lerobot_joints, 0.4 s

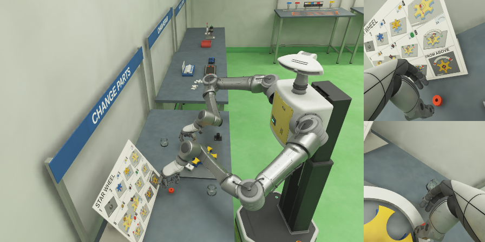R joints 68 50 -84 124 38 -94 115, 603 -148 61, -1 0 -100, 92 -40 0, 41, tips 13 20 134, 26 77 135, 7 77 135, -11 44 71. L joints 57 41 -59 100 33 -86 79, 727 170 74, 0 0 -100, -97 -25 0, 46, tips 13 -20 134, 26 -81 135, 7 -82 136, -11 -44 71. Torso joints 732. Base. Camera 697 1083 1070, -4 -83 -56, -100 8 -5
{"right_j1.pos": 68.1, "right_j2.pos": 50.4, "right_j3.pos": -83.7, "right_j4.pos": 124.3, "right_j5.pos": 38.1, "right_j6.pos": -93.8, "right_j7.pos": 115.4, "right_grip.pos": 39, "right_thumb_x.pos": 13.5, "right_thumb_y.pos": 19.6, "right_thumb_z.pos": 134.4, "right_index_x.pos": 25.9, "right_index_y.pos": 76.9, "right_index_z.pos": 134.9, "right_middle_x.pos": 6.6, "right_middle_y.pos": 76.5, "right_middle_z.pos": 134.9, "right_ring_x.pos": -11.0, "right_ring_y.pos": 43.8, "right_ring_z.pos": 71.1, "left_j1.pos": 56.6, "left_j2.pos": 41.4, "left_j3.pos": -58.7, "left_j4.pos": 100.4, "left_j5.pos": 32.7, "left_j6.pos": -86.5, "left_j7.pos": 78.8, "left_grip.pos": 44, "left_thumb_x.pos": 13.5, "left_thumb_y.pos": -19.6, "left_thumb_z.pos": 134.3, "left_index_x.pos": 25.7, "left_index_y.pos": -81.4, "left_index_z.pos": 135.3, "left_middle_x.pos": 6.9, "left_middle_y.pos": -81.6, "left_middle_z.pos": 135.7, "left_ring_x.pos": -10.7, "left_ring_y.pos": -43.8, "left_ring_z.pos": 71.4, "t1.pos": 731.9, "forward.pos": 0.0, "left.pos": 0.0, "turn_left.pos": 0.0}

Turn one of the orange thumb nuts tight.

{"right_j1.pos": 65.9, "right_j2.pos": 53.8, "right_j3.pos": -82.0, "right_j4.pos": 122.7, "right_j5.pos": 35.9, "right_j6.pos": -87.7, "right_j7.pos": 108.1, "right_grip.pos": 30, "right_thumb_x.pos": 14.6, "right_thumb_y.pos": 29.7, "right_thumb_z.pos": 133.3, "right_index_x.pos": 25.9, "right_index_y.pos": 76.7, "right_index_z.pos": 134.9, "right_middle_x.pos": 6.6, "right_middle_y.pos": 76.5, "right_middle_z.pos": 134.9, "right_ring_x.pos": -11.0, "right_ring_y.pos": 43.8, "right_ring_z.pos": 71.2, "left_j1.pos": 56.4, "left_j2.pos": 41.3, "left_j3.pos": -58.8, "left_j4.pos": 100.4, "left_j5.pos": 32.5, "left_j6.pos": -86.4, "left_j7.pos": 79.0, "left_grip.pos": 44, "left_thumb_x.pos": 13.9, "left_thumb_y.pos": -19.6, "left_thumb_z.pos": 134.4, "left_index_x.pos": 25.7, "left_index_y.pos": -82.0, "left_index_z.pos": 135.7, "left_middle_x.pos": 6.9, "left_middle_y.pos": -81.8, "left_middle_z.pos": 135.7, "left_ring_x.pos": -10.7, "left_ring_y.pos": -43.9, "left_ring_z.pos": 71.4, "t1.pos": 734.0, "forward.pos": -0.1, "left.pos": -0.1, "turn_left.pos": 0.0}
